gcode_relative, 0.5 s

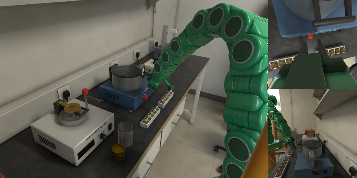R 700 88 107, 46 15 -88, 69 -68 24, 35. Camera -209 438 653, 84 -24 -49, -26 -97 2

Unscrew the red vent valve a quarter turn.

G91 G1 X13.3 Y7.2 Z-52.9 A-3.0 B-2.8 C0.1 S34.5
